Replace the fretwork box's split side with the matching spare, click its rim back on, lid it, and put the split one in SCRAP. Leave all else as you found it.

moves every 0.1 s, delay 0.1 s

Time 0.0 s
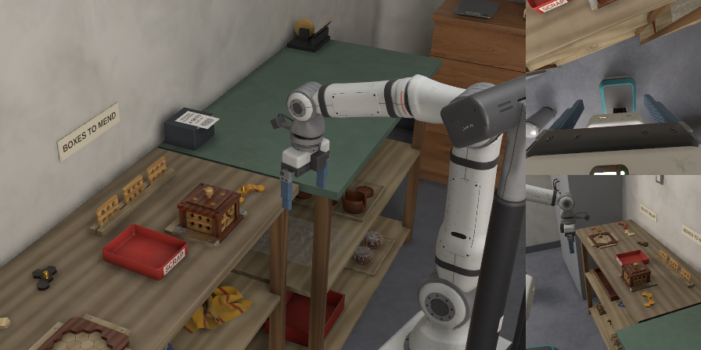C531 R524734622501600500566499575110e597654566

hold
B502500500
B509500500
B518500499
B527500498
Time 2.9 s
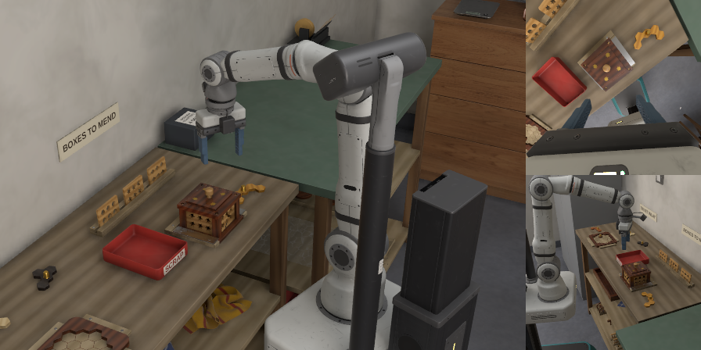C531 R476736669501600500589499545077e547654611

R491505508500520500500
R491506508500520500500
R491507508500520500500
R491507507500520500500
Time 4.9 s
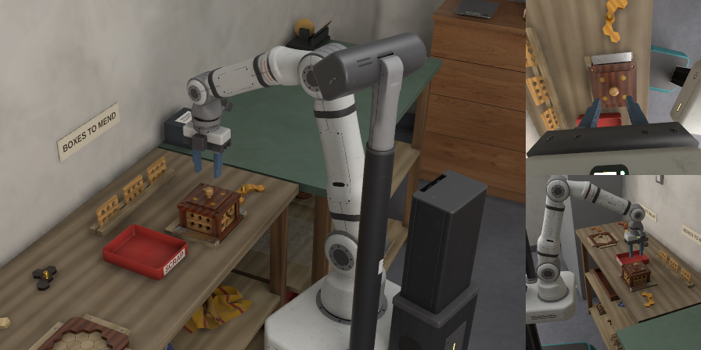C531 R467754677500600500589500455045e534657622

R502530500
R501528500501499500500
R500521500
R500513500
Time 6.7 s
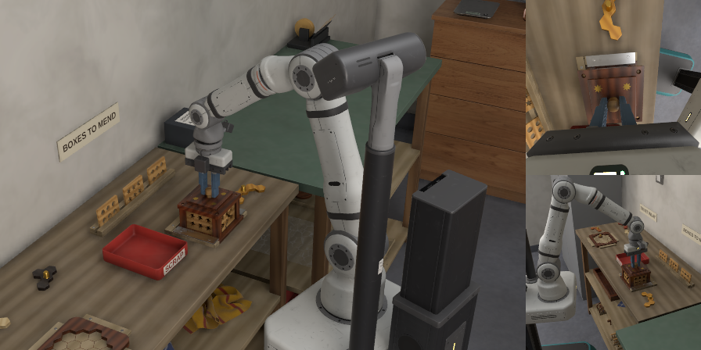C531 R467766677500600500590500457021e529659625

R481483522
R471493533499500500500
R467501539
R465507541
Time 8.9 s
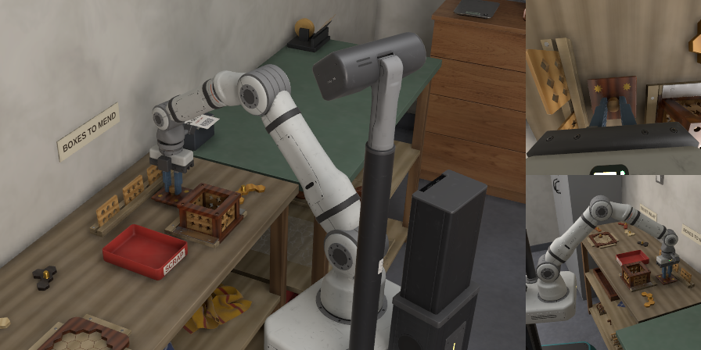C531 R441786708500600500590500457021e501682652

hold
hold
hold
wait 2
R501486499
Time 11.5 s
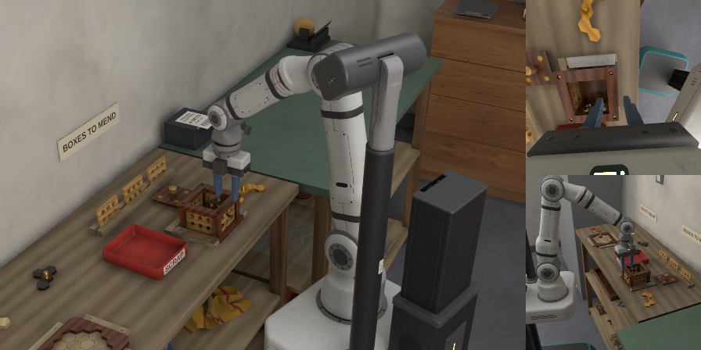C531 R479767671500600500590500456036e537656620

R500520500
R500513500
R500506500
R500502500
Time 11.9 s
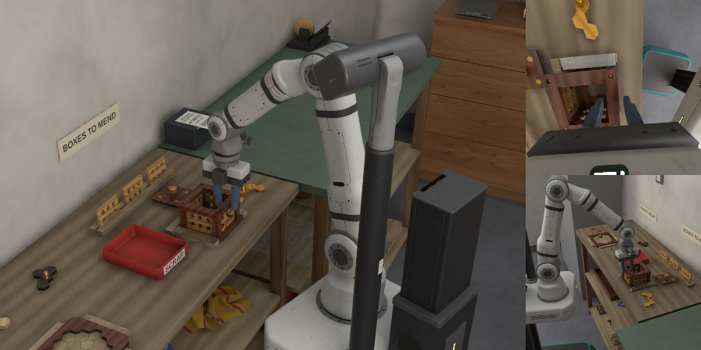C531 R479773671500600500590500456036e535657622

hold
R500500500500500500464
hold
hold
hold
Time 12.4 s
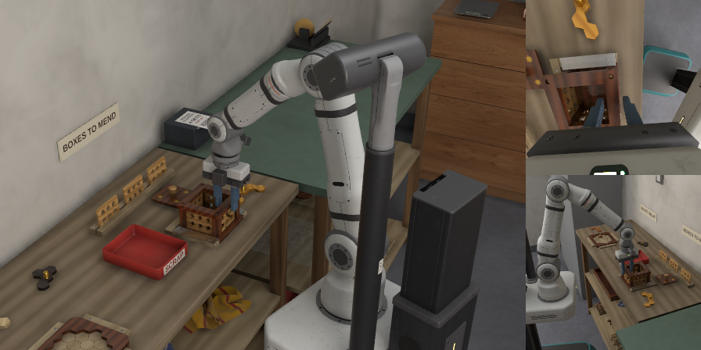C531 R478774671500600500590500456030e534657622

hold
hold
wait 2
R500495500
R500490500
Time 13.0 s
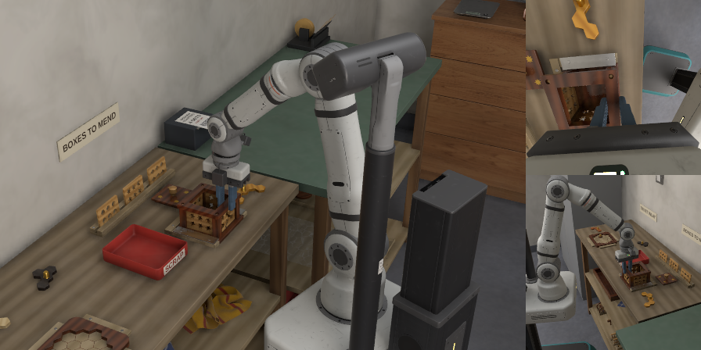C531 R479774671500600500590500456020e534657622

R500486500
R500486500
R500488500
R500489500
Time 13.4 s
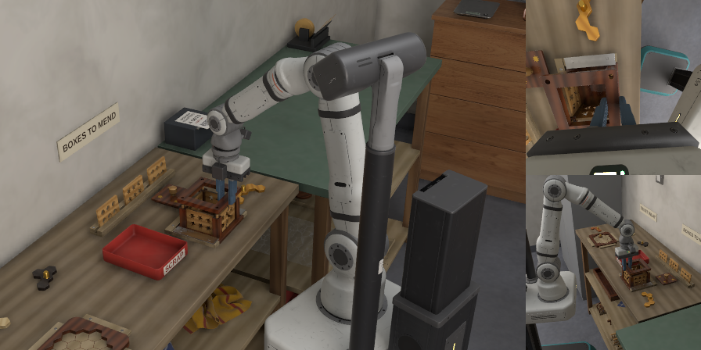C531 R478768671500600500590500456020e537656620

R500492500
hold
hold
hold
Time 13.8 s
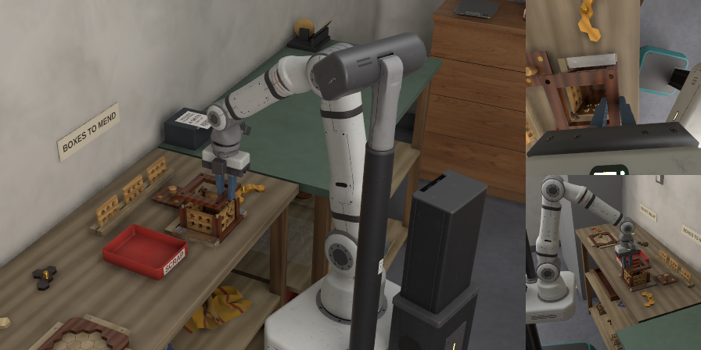C531 R478766671500600500590500456020e538656619

R498500513
R496501528
R493502542
R491502549
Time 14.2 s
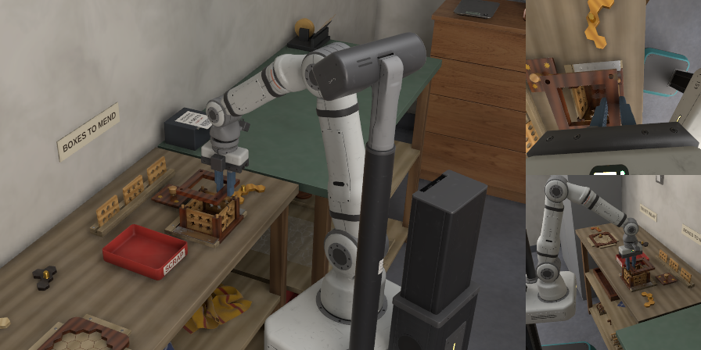C531 R477766679500600499590500456020e535657622

R491502553
R491503554
R491502554
R491502553
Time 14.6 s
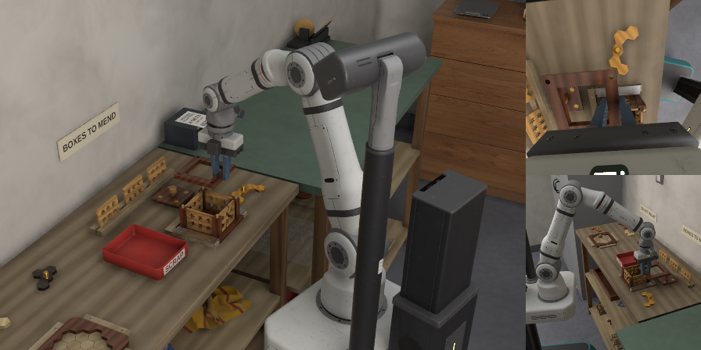C531 R474768700500600499590499456020e527662636

R491503551
R492506548
R493512542
R494518536
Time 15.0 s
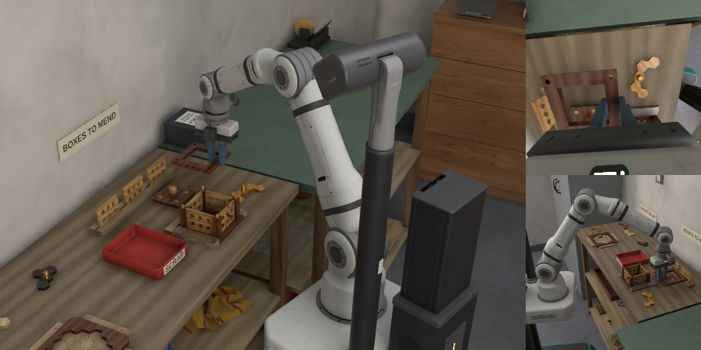C531 R470771723500600499590499456020e519673653

R495526527
R496532520
R498536511
R499534505
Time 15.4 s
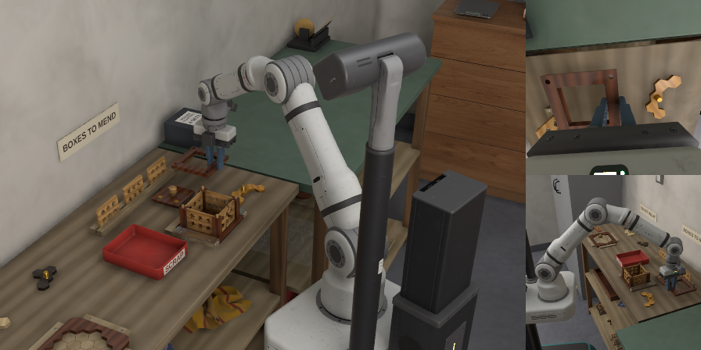C531 R468781732500600499590500456020e515680661

R500524501
R500513500
R500504500
hold
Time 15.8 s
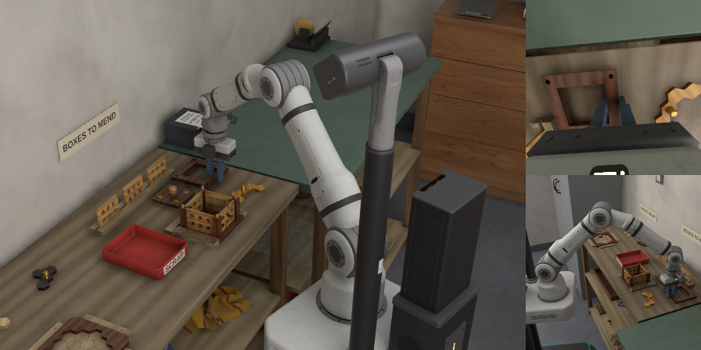C531 R468791732500600500590500456020e513684665

hold
R500499500500500500516
hold
hold
hold
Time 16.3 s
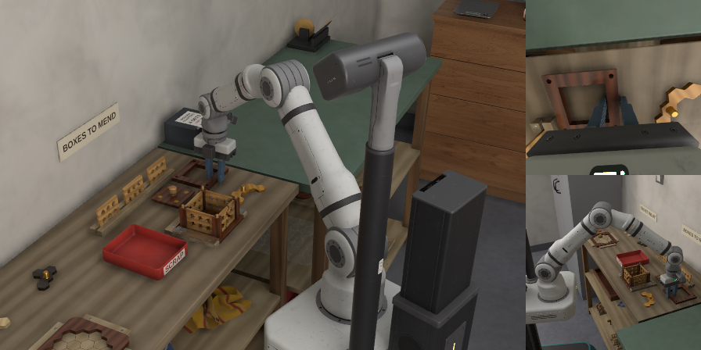C531 R468790732500600500590500456030e513684665

hold
hold
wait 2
R500486499500500500486
R501472497
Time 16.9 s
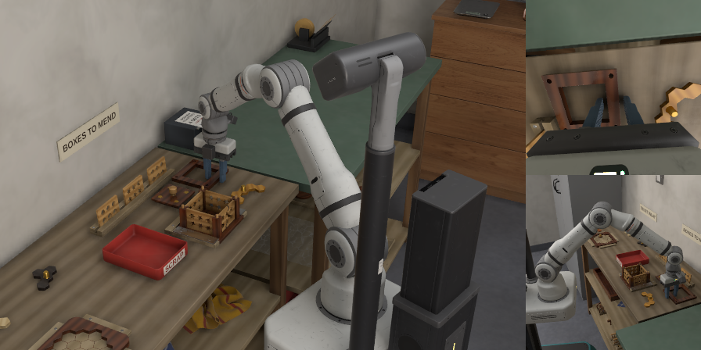C531 R468790732500600499590500456036e513684665

R501462492
R503462486
R504467478
R505474470
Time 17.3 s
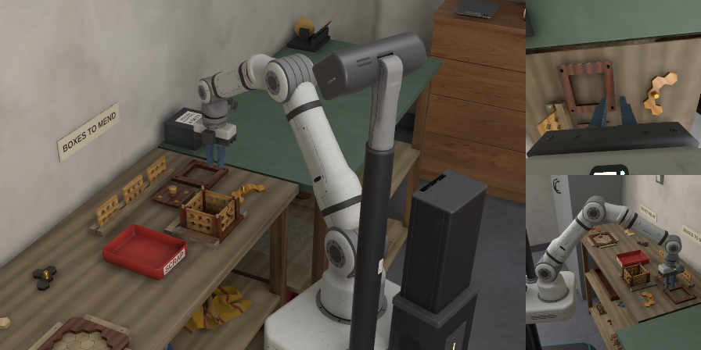C531 R469775728500600500590500456022e516678659

R507484460
R508491454500500500500
R509496448
R509498446
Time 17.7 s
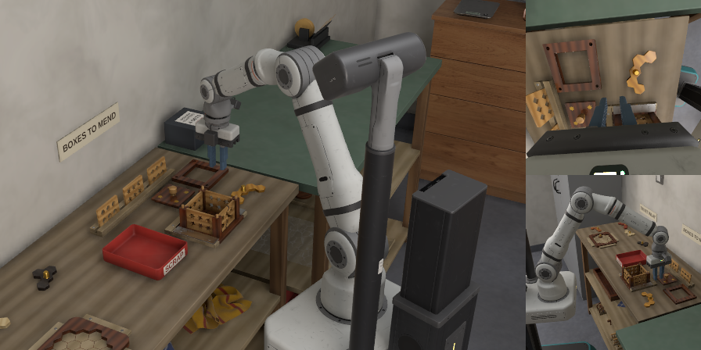C531 R472769712500600500590500456022e522669647

R509499445
R509498445
R510498445
R509498447
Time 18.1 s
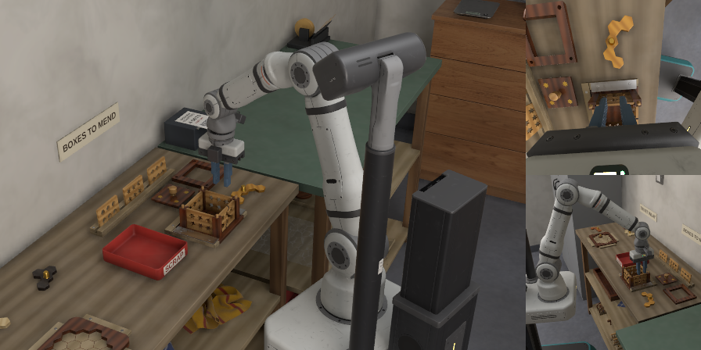C531 R475768689500600501590500456022e529661632

R508499455
R506499466
R503500482
R501500494
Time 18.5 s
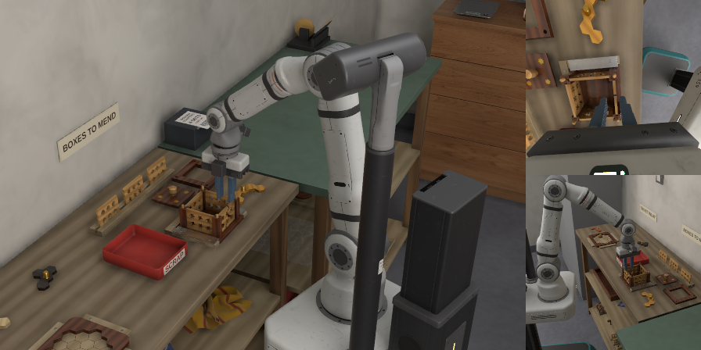C531 R478768672500600501590500456022e536657621

hold
hold
R500513500
R500526500
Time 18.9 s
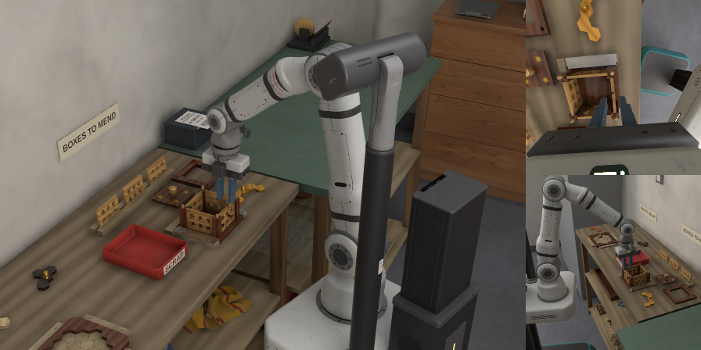C531 R478768671500600500590500456022e537656620

R500528500
R500520500
R500510500
hold
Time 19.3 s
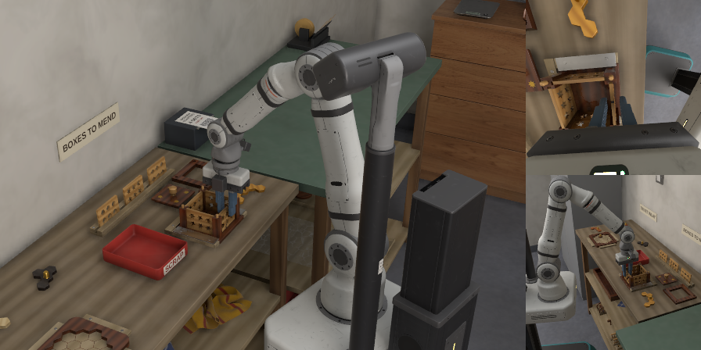C531 R478778671500600500590500456022e532658624

hold
R501499499500500500478
hold
R500500500
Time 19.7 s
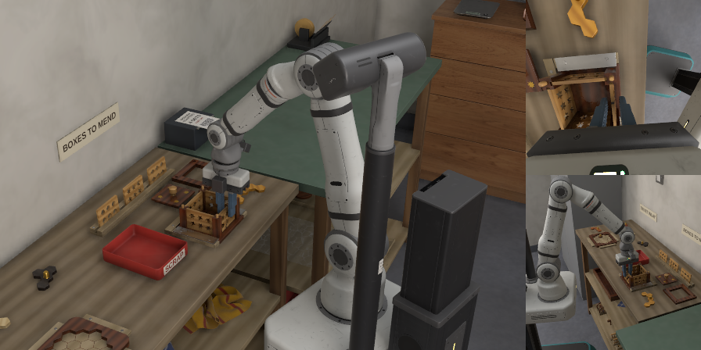C531 R478779671500600500590500456016e532658624

hold
hold
hold
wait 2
R500486500
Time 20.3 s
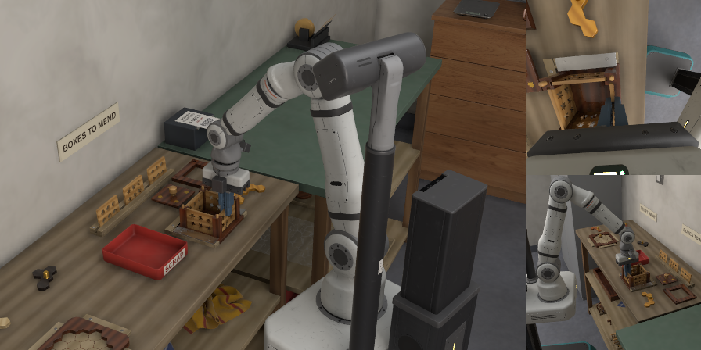C531 R478778671500600500590500456004e532658624

R500470500
R500455500
R500451499
R497457500499500499500
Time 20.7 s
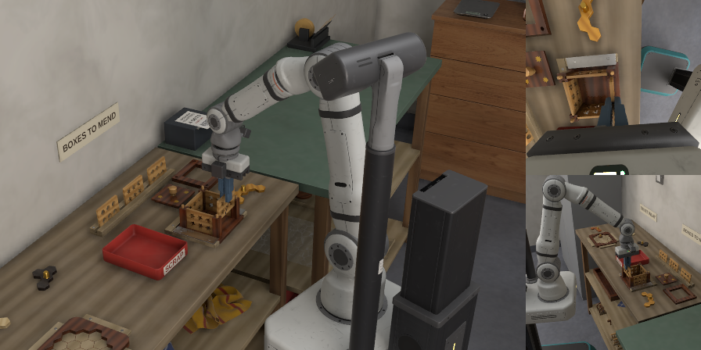C531 R478763671500600500590500456004e539656618

R492468501499500497500
R478485504497500494500
R465497506496500492500
R455505508495500490500
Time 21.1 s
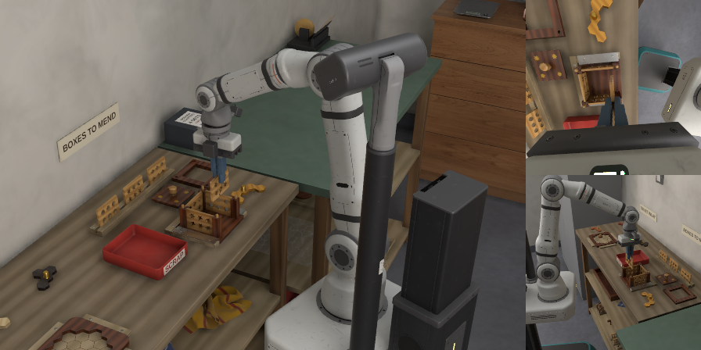C531 R472754672505600498590494456004e537656618

R450506509494500489500
R448506509494500489500
R448506509494500489500
R449506509494500489500
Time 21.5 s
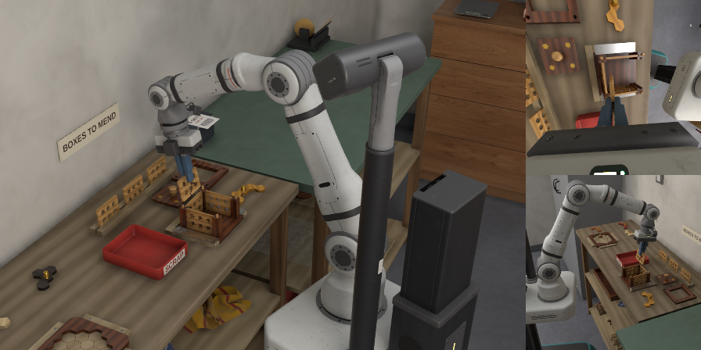C531 R452757676521597490587476457004e515665631

R450506508495499489500
R458509507495499490500
R470513505496500493500
R484526503498500496500
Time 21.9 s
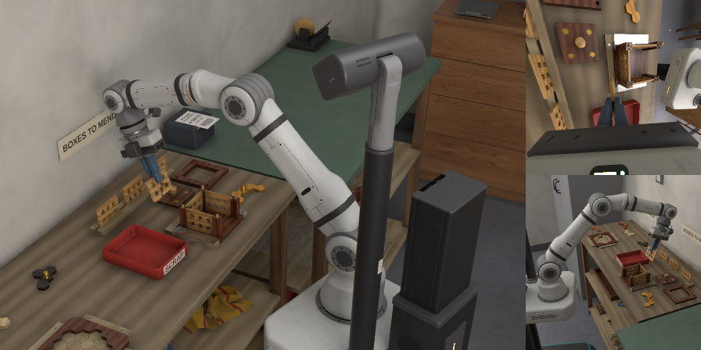C531 R432761679537591482582459460004e489687643

R494538501
R499544500
R500540501
R500528501
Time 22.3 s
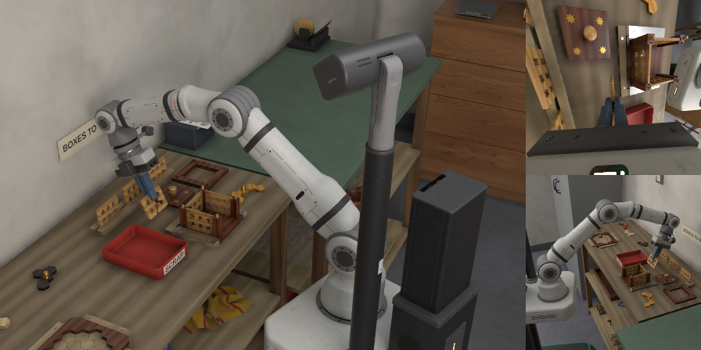C531 R431777680539590482581457461004e484693645

R500515500
hold
R500501500
hold
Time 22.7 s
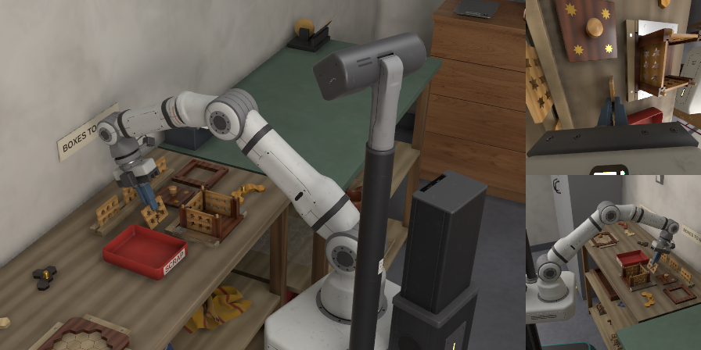C531 R430781680538591482582458460004e484694646

hold
R500500500500500500540
R500500500500500500540
R500500499500500500540
R501499499500500500535
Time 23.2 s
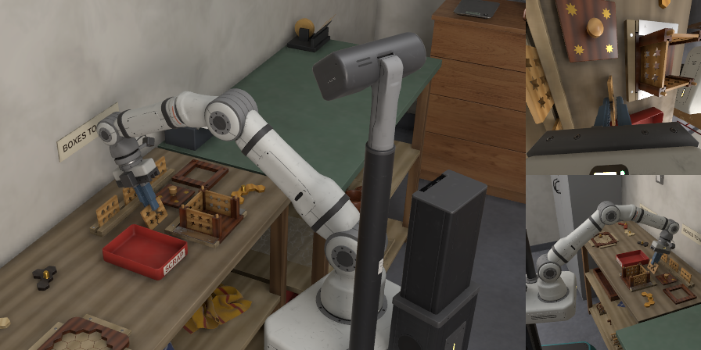C531 R430782680538591482582458460020e483694646

hold
hold
hold
R500500500
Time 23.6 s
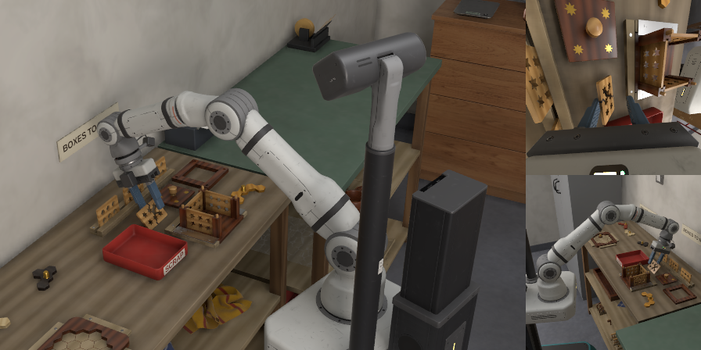C531 R431781680538591482582458460050e484694646

hold
hold
R492498504
R485494507500500501474
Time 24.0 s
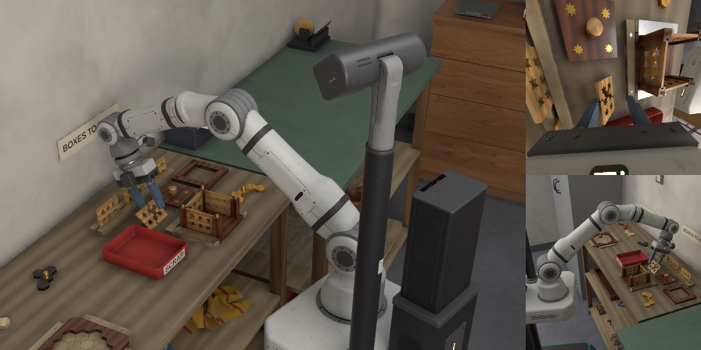C531 R430781680538591482582458460050e484694646

R486481507501500502500
R492468506502500505500
R492464512504500509500
R487472523506500512500
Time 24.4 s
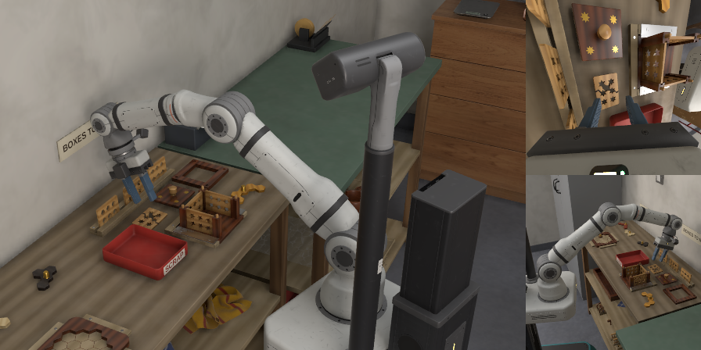C531 R426774682535592483583461460040e483695646

R480486538507500514500
R476496546508500516500
R479507540507500515500
R485513527506499511500
